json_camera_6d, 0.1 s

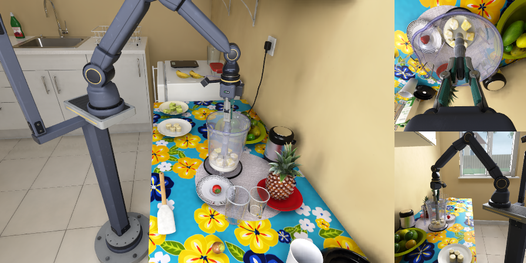R 114 -56 822, 3 84 54, 39 -50 77, 14. Camera 640, 3 -84 -55
{"arm": {"position": [0.114, -0.056, 0.822], "rotation": [-0.918, -0.192, 0.346, 0.395, -0.502, 0.770], "gripper": 0.014}}

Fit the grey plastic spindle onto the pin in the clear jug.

{"arm": {"position": [0.114, -0.043, 0.831], "rotation": [-0.918, -0.191, 0.347, 0.395, -0.502, 0.769], "gripper": 0.000}}
